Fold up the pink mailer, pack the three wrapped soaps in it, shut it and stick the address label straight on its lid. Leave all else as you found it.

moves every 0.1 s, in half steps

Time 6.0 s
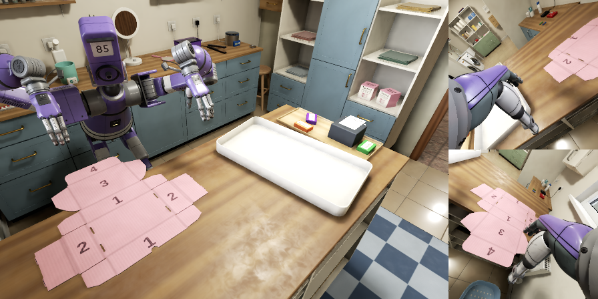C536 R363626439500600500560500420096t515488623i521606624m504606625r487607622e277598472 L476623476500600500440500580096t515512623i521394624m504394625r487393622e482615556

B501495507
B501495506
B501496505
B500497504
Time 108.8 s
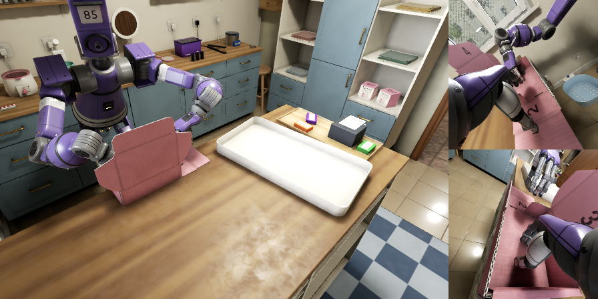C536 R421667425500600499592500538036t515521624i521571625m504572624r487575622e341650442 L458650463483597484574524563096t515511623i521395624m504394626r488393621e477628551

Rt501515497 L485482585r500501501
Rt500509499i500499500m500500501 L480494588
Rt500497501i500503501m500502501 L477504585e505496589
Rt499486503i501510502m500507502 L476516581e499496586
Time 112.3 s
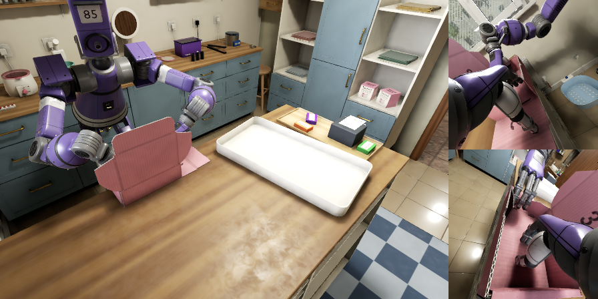C536 R422667425501600500592499539034t514524624i521573626m504574626r487575622e341650442 L447662461482597484574524563096t515511623i521394624m504394625r488393621e476634553

Rt502498501
Rt502497501i500503501
Rt502496501i500504500
Rt502495501
Rt502494501 L513496498503492505500
Rt502493501 L531486496506478511500
Ri500503500 L541478498507468516500
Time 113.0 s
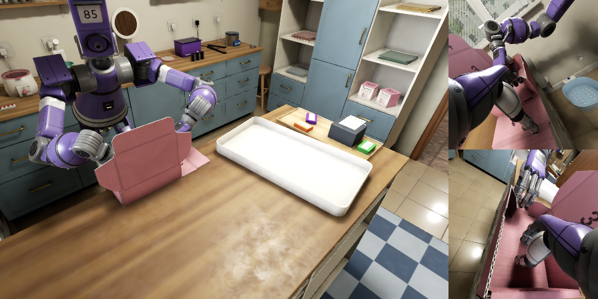C536 R422667425501600499592499539036t515524624i521574625m504574626r487575622e341649442 L449660461480597485568525569096t515511623i522394624m504394625r488393621e477633554

Rt502492500 L542476504507464518500e510486533
R493516505t502491500 L538476514507464516500i499500500e512480541
R485518513 L534476521507466516500
R480518520t502492501m500501500 L529476526507466518500
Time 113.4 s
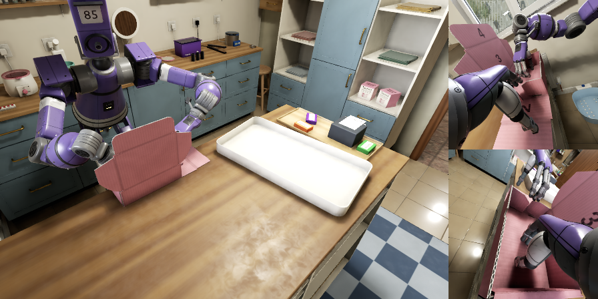C536 R421667426501600499592499538041t514520624i520576625m504574625r487575622e340651442 L457655463472595484544528586096t515511623i521394624m504394625r488393621e479630562

R479518522t503493501i501500500 L526478532507466518500
R485520515 L523484535507466516500
R493520505i501498500 L519490538507466516500
R498520498t506496502 L512498541507466516500
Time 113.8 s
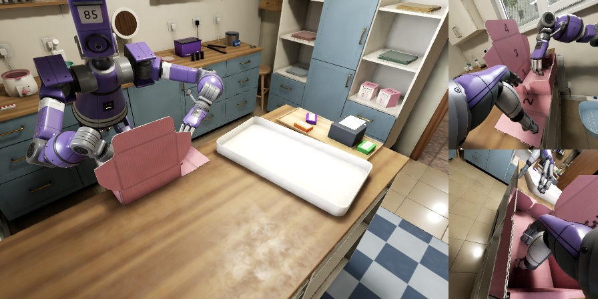C536 R419667429501600499592499538044t514517624i521577625m504575625r487575622e338652443 L462651471465592480517527595096t515511623i521394624m504394625r488393621e480627575

Ri500498501 L506506542509466516500
L501510543509466516500
Rt504498501i499498500 L501514545507466518500
L499516547507466518500
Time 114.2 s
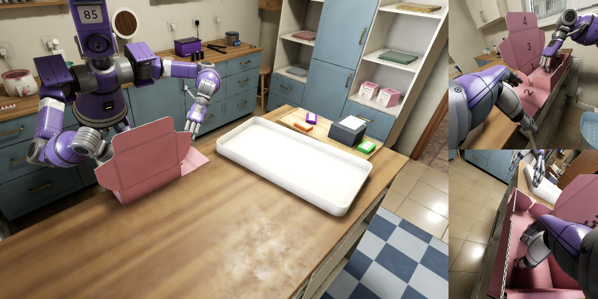C536 R419667429501600499592500539043t515517625i521575626m504575625r487575622e338651443 L463653481460588475488522597096t515511623i521394624m504394625r488393621e478624590

Rt503499500 L499516547507466516500
Rt503499500i500499500 L497516546509466516500
Rt503500500 L497516546509466518500
L499518547509466518500
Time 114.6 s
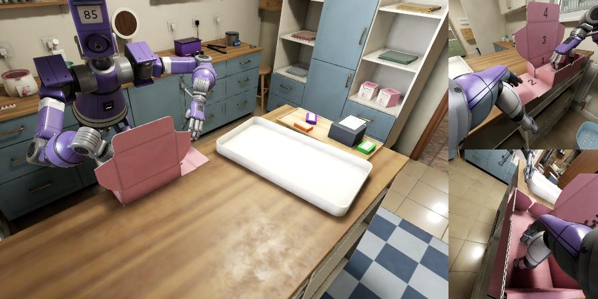C536 R419667429501600499592500539043t516517625i521574625m504575625r487575622e338651443 L462656491457585469461513591096t515511623i521394624m504394625r488393621e473620603

Rt503501500 L499518547507468518500
L497516546507468516500
Rt502502500 L497516546509466516500
L499512535505474513500
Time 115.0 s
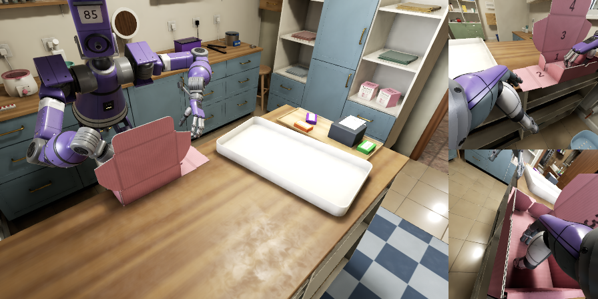C536 R419667429501600499592499539043t516517624i521574626m504575625r487575622e338652443 L461659501455581462439503579096t515511623i521394624m504394625r488393621e468614614

L501506515503488507500
Rt502503500
hold
Rt502504500
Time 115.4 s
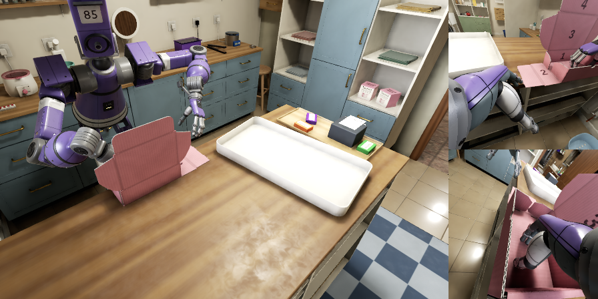C536 R419667429501600499592499538042t516517624i521575626m504575625r487575622e338652443 L461660503455580461435500576096t515511623i521394624m504394625r488393621e466613615

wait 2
Rt501505500
Ri500498499
hold
Rt501505500
Rt501505500m500499500
Ri500501501
Rt501505500
hold
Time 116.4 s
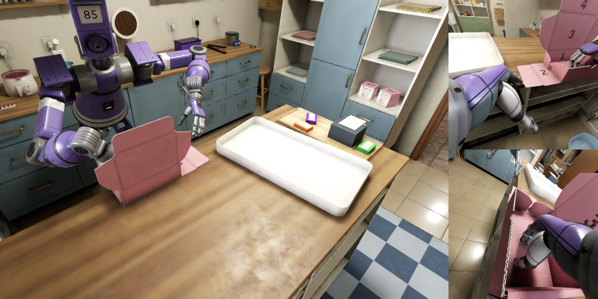C536 R419667429500600499592500538040t515518624i521573625m504575625r487575622e338652443 L461659503455580461435500576096t515511623i521394624m504394625r488393621e466613615

Ri500502500
Rt501505500
L500506498
L501526496
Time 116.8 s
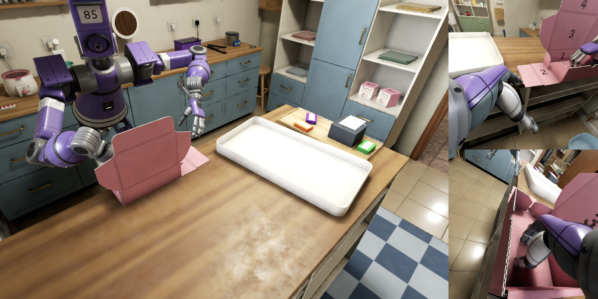C536 R419667429500600499592500538040t515519624i521574625m504574625r487575622e338651443 L461660503455580461435500576096t515511623i521394624m504394625r488393621e467613615

Rt500505500i500502501 L504546493
L504554491
L504554491
L502552490
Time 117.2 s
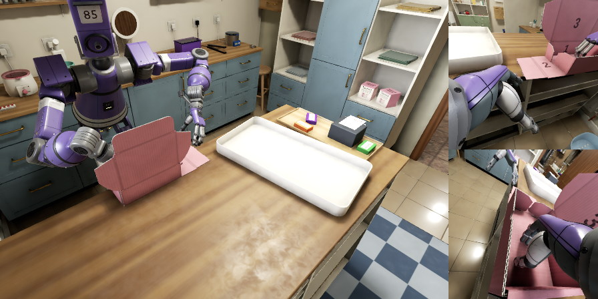C536 R419667429500600499592500538039t515519625i521574625m504574625r487575622e338652443 L462672501455580461435500576096t515511623i521394624m504394625r488393621e468616613

L495548485
L483530472
Ri500503500 L476506467
L480470476
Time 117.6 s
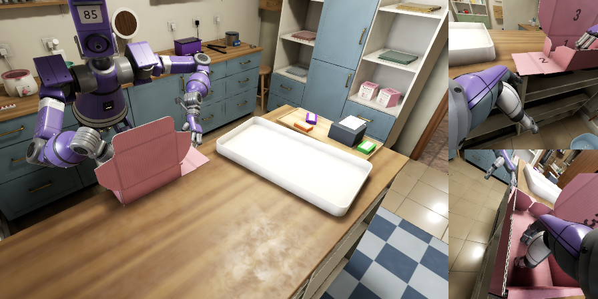C536 R419667429500600499592500538039t515520625i521574625m504574625r487575622e338652443 L458676496455580461435500576096t515511623i521394624m504394625r488393621e471622607

L494442491498502498500
L502442498493516493500
L508458500490528488500i501500500
L514466491489532485500
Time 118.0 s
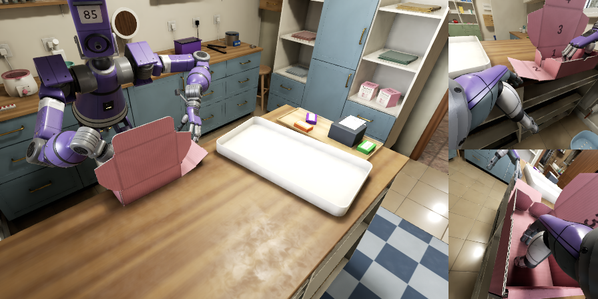C536 R419667429500600499592500538039t515520625i521574625m504574625r487575622e338651443 L458665496455581463446508584096t515511623i521396625m504394625r488393621e471619609

Rt500503499 L516466483487534483500
Ri501502501 L515468478487534483500
L513468476487534483500i501498499e512500480
R500520502502500500500i501503501m500501500 L511470474487534483500i501498499
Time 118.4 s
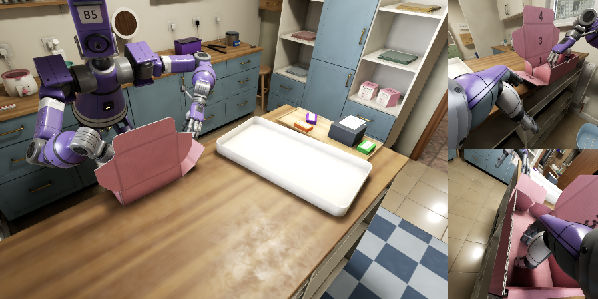C536 R419667429501600499592499538038t515520624i521573625m504574625r487575622e338652443 L461657492456583466470522593096t515511623i521396625m504394625r488393621e472619605

R500520502t499503500 L510470471489534484500i501497499
L508472469489534485500
L509474467487534485500
Rt499502500 L507478465487534483500
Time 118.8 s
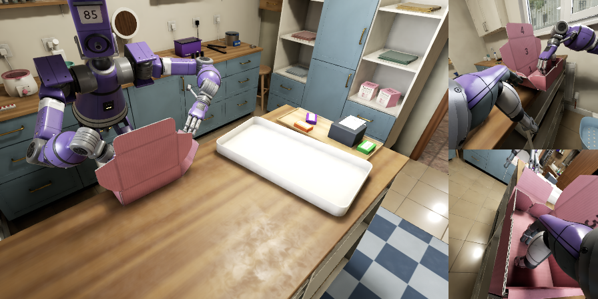C536 R419667429501600500593499538038t515521624i521574625m504575625r487575622e338652443 L463651485458585469498533595096t515511623i521395624m504394625r488393621e476622597

Rt499501500i501504501 L506480462487534483500
L504480460487534483500i500498499
Rt499501501 L500480457487534483500t500493501i500506501m500505500r500505500
L497482454487534483500i500507501m500506500r500506500
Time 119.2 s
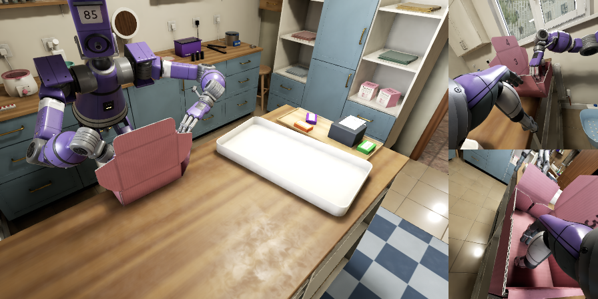C536 R419667429501600500593499538039t515521624i521574626m504575625r487575622e338652443 L463647477461588471526540588095t515508624i521399625m504397625r488396621e479626584

Rt499500501i501505501 L495484452489532484500t500491502i500507501m500506501r500506500
L492486447489532484500t500495501i500504500m500506501r500506500
L490488447489532484500t500493501i500501500m500502500r500508501
Ri501504500 L488490449487534483500t501480501i499509501m500505500
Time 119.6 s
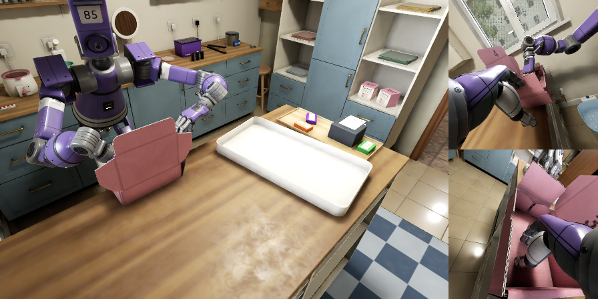C536 R419667429501600499593500538039t515521625i521575626m504575625r487575622e338652443 L461644466465590473551543574080t515499625i521405626m504403625r488405622e479628567

Rt500499500 L488492451489532484500t501473499i499513501m500506500r500505500
L482492449495528483500t502462495i499521500m500511500r500503500e491482423
Ri500503500 L476492446500522480500t502469492i500520498m500513499r500506500
Rt500499500 L472498447508512479500t499518500i501495499m500504500
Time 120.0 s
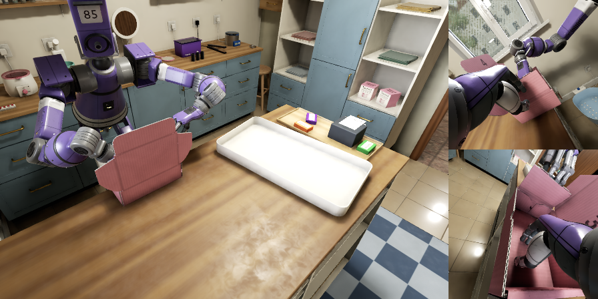C536 R419667429500600499593500538040t515520624i522575625m504575625r487575622e338651443 L457642456472593476570536561023t517460620i520428625m504417625r488411622e477625551

Ri500502500 L471508449514504480500t498522503i501495500m500508500r500511500
Rt500498500 L475516452516500483500t498526503i501489500m500500501r500504500
L476524456516498483500t499506500i500500499m500504500r500506500
Ri500502501 L479532461516498481500t500502500i500497500m500499500r500501500
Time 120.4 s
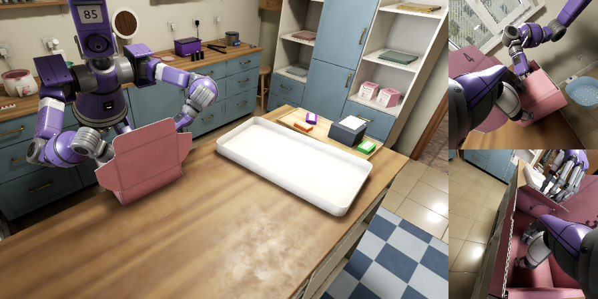C536 R419667429500600499592500538040t515520624i521575625m504574625r487575622e338652443 L452645447485598488574519564051t515487624i521421625m504421625r488418622e473621538

L482536466517500479500t500498500i499500500m500501500r500503500
L489540475519500477500t500493500i499503500m500501500r500503500
L491542482519500477500t501485498i499508499m500504499r500505500e480482465
Rt501498501 L494538489518500479500t502472494i500516498m500507499e482482470
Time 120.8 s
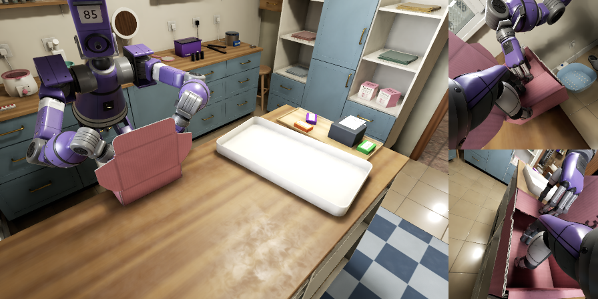C536 R419667429501600500592499538040t514520624i521575625m504575625r487575622e338652443 L450653443501600501576498565041t515481624i520425625m504423625r488422622e469617529

R498514500 L497536493518498479500t502472492i500516497m500508498r499507500
R498494500 L497536495518500479500t504460485i500521494m500510497
R496468499502498498500i500502501 L498538498518502479500t504463486m500507498
R491440504509496487500t500501500 L505530503518502479500t504472488i499521493m500509498r500504500
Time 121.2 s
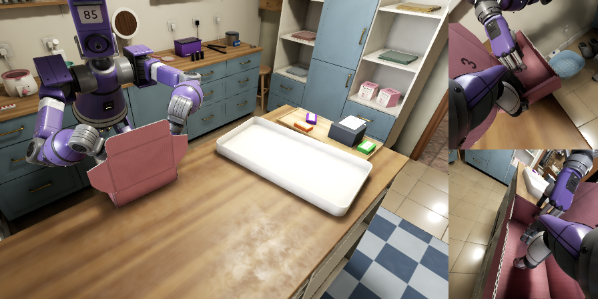C536 R418662429502600501592498539043t515518625i521577626m504575625r487575622e338650442 L450658443516598514574479564015t516463620i521434623m504432622r487428622e465614522

R485430513517492479500i500498499 L512528511518502479500t503477490i499523492m500510498r500506500
R488436518519490475500 L514532513516502483500t504473488i499520494m500510499r500506500
R499446524520490473500 L516534513513500488500t504472487
R515464538520490473500 L520534514t504471486
